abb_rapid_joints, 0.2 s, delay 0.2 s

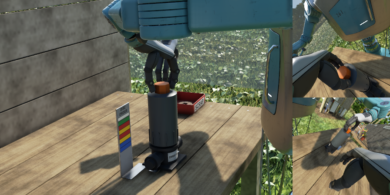R joints 49 64 -45 112 96 -67 -40, 423 -248 175, 0 0 -100, 25 97 0, 69, tips 15 4 125, 21 88 125, 4 89 125. L joints 96 18 -94 85 125 -74 -74, 410 4 222, 0 1 -100, 69 72 1, 46, tips 15 -16 124, 21 -77 125, 4 -77 125. Torso joints 323. Base. Camera 264 1024 509, 17 -94 -30, -98 -17 -5
T_ROB_R: MoveAbsJ [48.8,64.4,-45.1,111.5,95.7,-67.4,-40.4], vmax, fine, tool0;
T_ROB_R: g_MoveTo 69.1;
T_ROB_R: Set_thumb [15.2,4.5,124.7];
T_ROB_R: Set_index [21.5,88.4,125.3];
T_ROB_R: Set_middle [4.3,88.8,125.2];
T_ROB_L: MoveAbsJ [96.3,18.4,-94.3,85.0,125.0,-73.6,-73.8], vmax, fine, tool0;
T_ROB_L: g_MoveTo 45.7;
T_ROB_L: Set_thumb [14.9,-16.3,123.8];
T_ROB_L: Set_index [21.0,-77.0,125.0];
T_ROB_L: Set_middle [3.6,-76.8,124.9];
Set_torso [323.0];
Set_base [0.0,0.0,0.0];

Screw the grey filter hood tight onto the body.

T_ROB_R: MoveAbsJ [49.0,64.5,-45.0,111.7,95.8,-67.6,-40.3], vmax, fine, tool0;
T_ROB_R: g_MoveTo 69.4;
T_ROB_R: Set_thumb [14.5,5.0,124.7];
T_ROB_R: Set_index [21.4,88.6,125.3];
T_ROB_R: Set_middle [4.6,88.6,125.1];
T_ROB_L: MoveAbsJ [108.7,29.0,-108.9,108.6,106.9,-38.9,-18.0], vmax, fine, tool0;
T_ROB_L: g_MoveTo 45.9;
T_ROB_L: Set_thumb [14.9,-15.5,123.7];
T_ROB_L: Set_index [21.2,-76.2,125.0];
T_ROB_L: Set_middle [3.6,-76.9,124.8];
Set_torso [321.5];
